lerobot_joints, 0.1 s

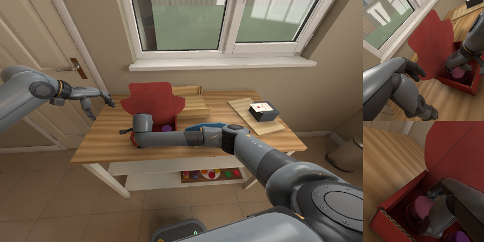R joints 57 22 -71 90 20 -78 82, 606 78 37, 7 1 -100, 100 2 7, 52, tips 17 14 123, 27 88 128, 6 78 125, -16 82 121. L joints 43 75 -29 112 88 -62 0, 598 227 226, 6 -5 -100, -73 68 -8, 74, tips 17 -2 124, 28 -92 125, 6 -92 125, -17 -93 121. Torso joints 609. Base. Camera 130 -18 566, 69 -16 -71, -22 -97 0
{"right_j1.pos": 57.4, "right_j2.pos": 21.5, "right_j3.pos": -71.4, "right_j4.pos": 90.0, "right_j5.pos": 19.9, "right_j6.pos": -77.6, "right_j7.pos": 81.6, "right_grip.pos": 54, "right_thumb_x.pos": 17.2, "right_thumb_y.pos": 14.5, "right_thumb_z.pos": 123.4, "right_index_x.pos": 27.2, "right_index_y.pos": 87.8, "right_index_z.pos": 128.0, "right_middle_x.pos": 5.6, "right_middle_y.pos": 77.6, "right_middle_z.pos": 125.2, "right_ring_x.pos": -15.7, "right_ring_y.pos": 81.7, "right_ring_z.pos": 121.1, "left_j1.pos": 43.3, "left_j2.pos": 75.1, "left_j3.pos": -28.9, "left_j4.pos": 112.3, "left_j5.pos": 88.3, "left_j6.pos": -62.2, "left_j7.pos": -0.3, "left_grip.pos": 77, "left_thumb_x.pos": 17.1, "left_thumb_y.pos": -1.6, "left_thumb_z.pos": 124.0, "left_index_x.pos": 27.7, "left_index_y.pos": -92.0, "left_index_z.pos": 124.9, "left_middle_x.pos": 5.6, "left_middle_y.pos": -91.9, "left_middle_z.pos": 124.6, "left_ring_x.pos": -16.7, "left_ring_y.pos": -92.6, "left_ring_z.pos": 121.1, "t1.pos": 608.7, "forward.pos": 0.0, "left.pos": 0.0, "turn_left.pos": 0.0}

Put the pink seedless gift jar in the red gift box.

{"right_j1.pos": 57.4, "right_j2.pos": 21.5, "right_j3.pos": -71.4, "right_j4.pos": 89.9, "right_j5.pos": 19.9, "right_j6.pos": -77.5, "right_j7.pos": 81.5, "right_grip.pos": 38, "right_thumb_x.pos": 17.2, "right_thumb_y.pos": 25.5, "right_thumb_z.pos": 122.4, "right_index_x.pos": 29.2, "right_index_y.pos": 91.8, "right_index_z.pos": 127.0, "right_middle_x.pos": 5.6, "right_middle_y.pos": 68.6, "right_middle_z.pos": 123.2, "right_ring_x.pos": -15.8, "right_ring_y.pos": 81.6, "right_ring_z.pos": 121.1, "left_j1.pos": 43.3, "left_j2.pos": 75.2, "left_j3.pos": -28.9, "left_j4.pos": 112.3, "left_j5.pos": 88.3, "left_j6.pos": -62.2, "left_j7.pos": -0.3, "left_grip.pos": 77, "left_thumb_x.pos": 16.6, "left_thumb_y.pos": -1.4, "left_thumb_z.pos": 123.9, "left_index_x.pos": 27.5, "left_index_y.pos": -91.4, "left_index_z.pos": 124.4, "left_middle_x.pos": 5.6, "left_middle_y.pos": -92.0, "left_middle_z.pos": 124.5, "left_ring_x.pos": -16.8, "left_ring_y.pos": -92.7, "left_ring_z.pos": 121.1, "t1.pos": 608.7, "forward.pos": 0.0, "left.pos": 0.0, "turn_left.pos": 0.0}
